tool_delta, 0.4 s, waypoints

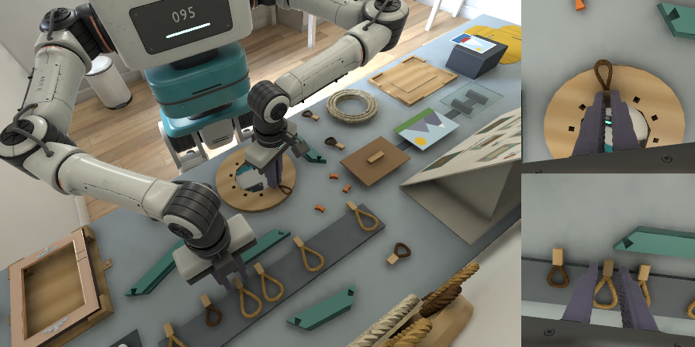R -120 571 167, 3 100 -6, 85 0 52, 27. L -30 576 409, -3 100 2, -64 0 -77, 9. Base. Camera 1420, -9 79 60, 99 11 0

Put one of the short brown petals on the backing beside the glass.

R501500522500500498500 L501500513500500500499 B500500500
